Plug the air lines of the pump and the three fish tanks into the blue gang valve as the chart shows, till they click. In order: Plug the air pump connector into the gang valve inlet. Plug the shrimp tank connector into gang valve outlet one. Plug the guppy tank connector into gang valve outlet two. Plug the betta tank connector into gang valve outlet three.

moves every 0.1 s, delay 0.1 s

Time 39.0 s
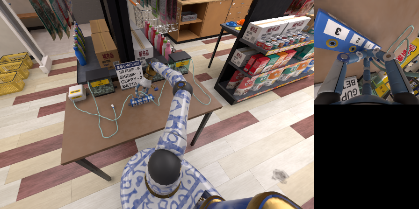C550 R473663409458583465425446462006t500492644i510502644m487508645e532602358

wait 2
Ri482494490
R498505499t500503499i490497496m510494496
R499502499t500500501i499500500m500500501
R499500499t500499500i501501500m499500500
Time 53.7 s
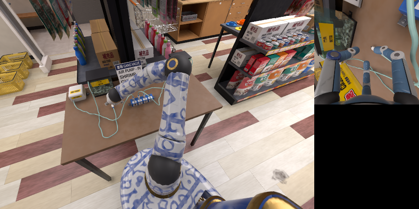C550 R431657392462570560518569430041t500472647i524514647m475514647e521566348

R498523493509493500500
R499512496505496500500
R500505499
hold
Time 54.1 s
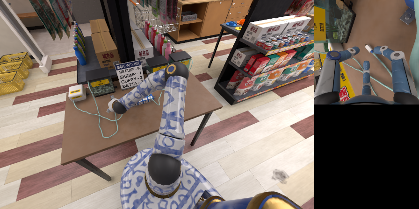C550 R430663390458565563523575438041t500472647i524514647m475514647e521574352

hold
R500500500
hold
hold
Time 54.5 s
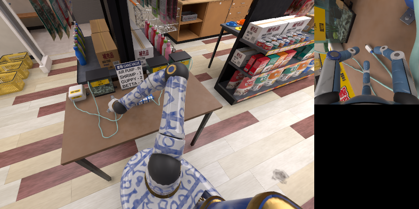C550 R430663390458565563523575438041t500472647i524514647m475514647e521574352

R495504504500501500500i499499500m501500500
R491507509t500505499i493496498m506497498
R488510511500502499500t500502500i498499500m502499500
R488511511501502499500t500503499i496498499m504498499
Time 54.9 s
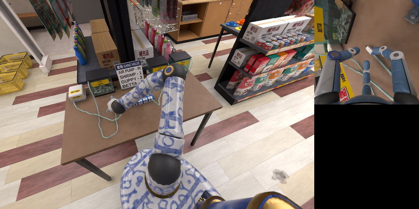C550 R427665393459566564522575437033t500475646i521512646m479512646e518576354

R491511507t500508497i490494496m510494496
R496511503t500501500i498499500m501499500
R500511500t500505499i494496498m506497498
R500510500t500498502i502501502m497502502
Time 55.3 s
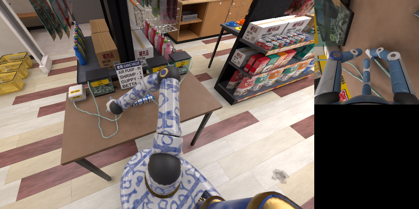C550 R425670395460565564522575438024t500478645i516509645m483510645e514581356

R500507500t500502502i499500502m500500502
R500504500t500502501i500501502m500500502
R500504500t500504500i499502502m502499501
Rt500505500i498502502m503499501
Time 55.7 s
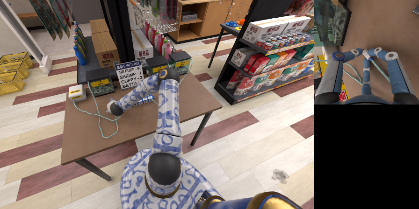C550 R425672395460565565522575438018t500481646i513504645m484508646e514583357

R500504501t500505500i498502502m504499500
R499504501t500505500i500504502m504499500
Rt500505500i502505502m500503500
Rt500502499i498503500m504501499
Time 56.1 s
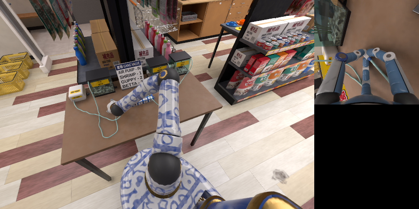C550 R425672396460565565522575438012t500486647i511502645m485506646e514583357

Rt500507496i490499496m511497495
Rt500512493i484495492m518492491
R500500500t500514492i482494490m520492489
R500496500t500513493i483495490
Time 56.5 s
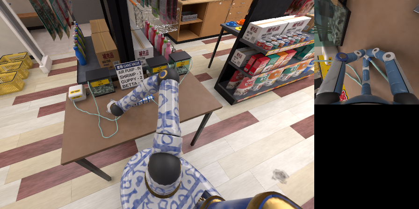C550 R425672396460565565522575438009t500488645i510501644m486505646e514583357

R500491500m519492489
R500486500t500509495i483496490m519490488
R500485500t500508496i482496490
R500486500
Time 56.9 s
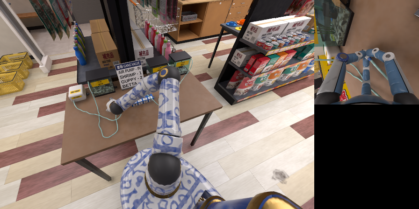C550 R425667395460565565522575438007t500491644i510501644m486506646e515579356

R500491500
R500495500
hold
hold
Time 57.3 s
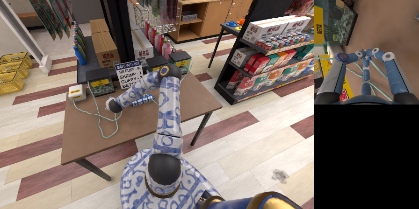C550 R425665395460565565522575438007t500491644i510501644m486506646e515577354

Ri481497490m520491488
hold
hold
R500492501499501500500
R501482504497502500500
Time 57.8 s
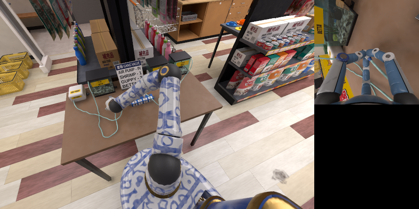C550 R425665395460565564522575438007t500491644i510501645m486506646e515576354

R503470510492506501500t500507497i480497489m519491489
R505461517487510502500e502465479
R508454523482514503500e503466477
R513451527478516504500m520491488e507477483
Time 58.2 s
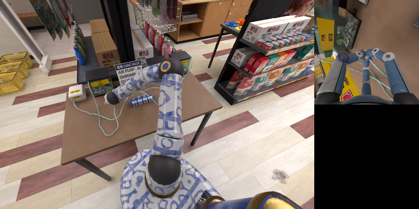C550 R427652400465573559513566426007t500491645i509502645m486506646e516563346

R524457529476517504500i480497488e517494494
R537469529475518504500t500506496e525510503
R548481527475518504500i480498488
R553490524476517504500
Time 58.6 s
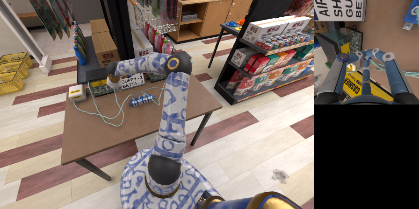C550 R439637411473588540487538408007t500491644i509502644m486507646e525564345

R556496523477516504500t500506497
R558499522477516503500
R559501522477516503500i479499489
R558502521477516503500
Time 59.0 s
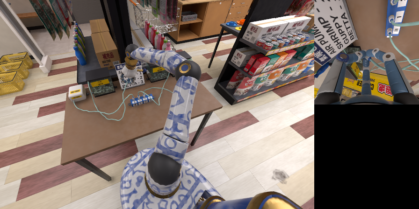C550 R462634419473595516464506407007t500491644i509502644m486506646e532572348

R558507520476517503500m521491487
R555514517475517502500
R542527507476517502500t500505498i479498488
R527538497477516502500
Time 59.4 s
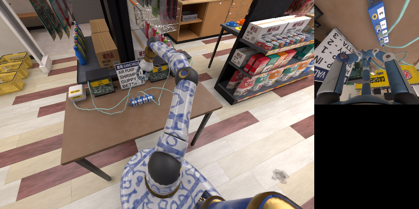C550 R484637425468594492443474422007t500491644i509503644m486507646e531585355

R516539490480514502500
R509533488484511502500m522492487
R506525487486510501500t500504498
R506519488487509501500
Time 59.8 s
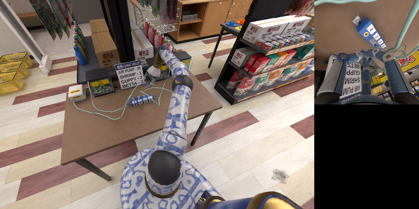C550 R490651421460588475432453444007t500491644i509503644m486507646e531596357

R505515489488508501500i479499488
R504511491490506502500t500510494i483493490m520490488
R503506494494504501500
R501502497
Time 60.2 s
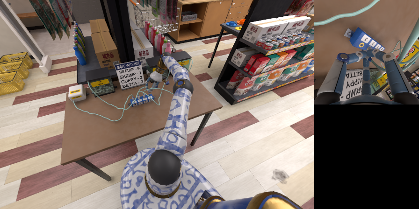C550 R492657416455583466428444459007t500492644i509502645m486507646e533600358

Rt500509495
R500500500
hold
hold
hold
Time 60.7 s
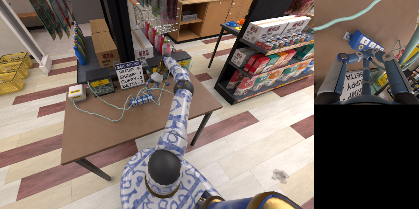C550 R492657416455583466427444460006t500492644i510501645m486507646e533600358

hold
hold
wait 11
R500504500497500500500
R499508500496500499500
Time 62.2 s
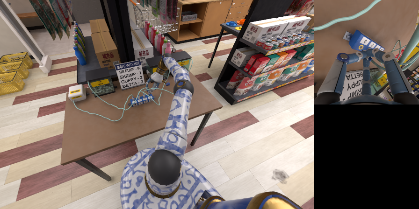C550 R492657416455583466427444460006t500492644i510501645m486507646e532601358

R499509500497500499500
R500505500
R500504500
R499505500
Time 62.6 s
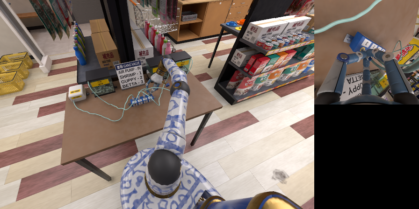C550 R492660416456582463427443462006t500492644i510501645m486507646e529604359

R499506500
R499507500
R498508500
R498509500
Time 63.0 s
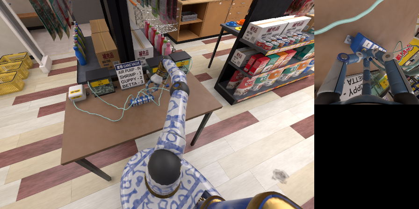C550 R491661416455582463427443462006t500493643i510502645m487508646e529605360

R498510500
R498511500t500506497m518486489
R498508500
Rt500507496m519488489
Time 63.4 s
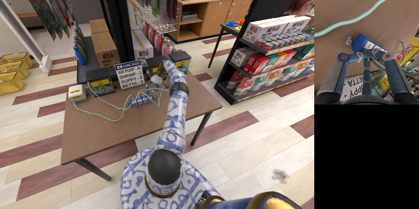C550 R491663417455582463427443462005t500494643i510501645m487509646e529605360

hold
hold
R498504499t500503498i491497495m510493495
R499501499t500499500i499500500m500499500
R499501500i501501500m499500500
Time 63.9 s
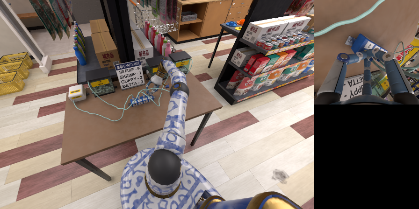C550 R492663416455582463427443462007t500493643i510501645m486510646e529605359

R499500500t500499500i501501500m499501500
Rt500498500i502502500m499501500
R499498499t500497500i502502500m498501499
Rt500487502i509508501m493504500e503504500
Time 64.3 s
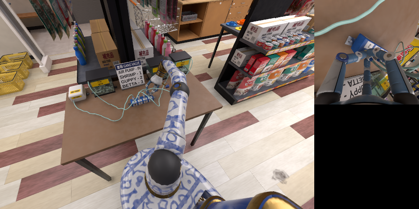C550 R491662416456582463427443462011t500491643i513502645m485511646e529605359

Rt500482503i512512501m492503500e503509500
Rt500486503i508509502m495502501e503512501
R501500500t500492503i503504501m499499500
R503498502t500489503i502502500m498501500e499505501
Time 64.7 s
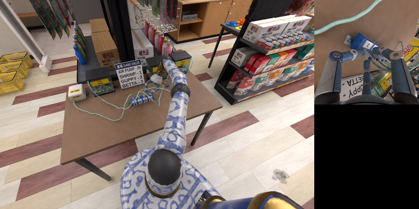C550 R491661416456582463427443462032t500479644i522513646m478513647e531608359

R506495503t500488503i502501500e497504500
R511492505t500488503
R515491508
R514491509500501500500t500501500m499500500
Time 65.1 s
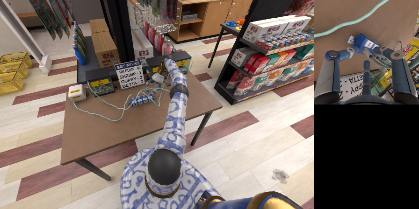C550 R495658418455582463427443462043t500467647i524514646m476514646e526608360

R511493509502502500500t500504499
R510494508503502500500t500505499e473500504
R508495505e481500503
R507491507504502500500e510495499
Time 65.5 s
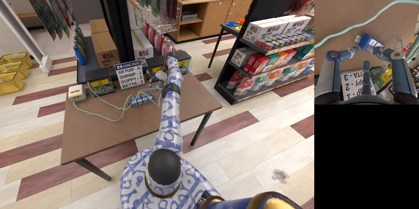C550 R500656421454582467426443463040t500472647i524514646m476514647e518609362

R515478511508506501500e549495491
R520464512512510502500e566494485
R523455511515511503500
R521457505514510503500
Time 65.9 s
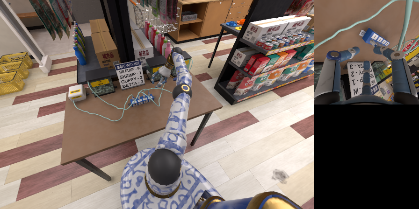C550 R506644426450585484423448463040t500472647i524514646m476514647e539606356

R514468501510508503500
R510478500507506502500
R505488500504503502500
R502495500
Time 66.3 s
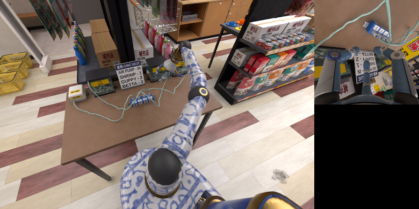C550 R511634427447585498421451464040t500472647i524514646m476514647e551603350

hold
R500500500500500500500
hold
hold
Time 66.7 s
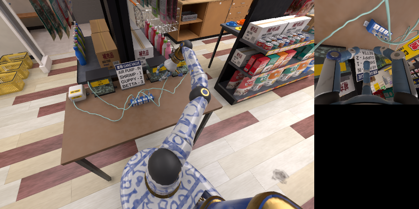C550 R511634426447585498421450464040t500472647i524514646m476514647e551603350

hold
hold
hold
hold
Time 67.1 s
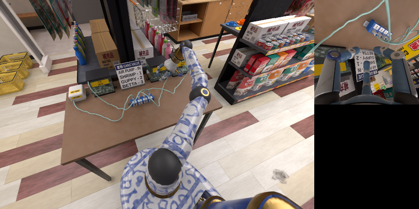C550 R511634426447585498421450464040t500472647i524514646m476514647e551603350

hold
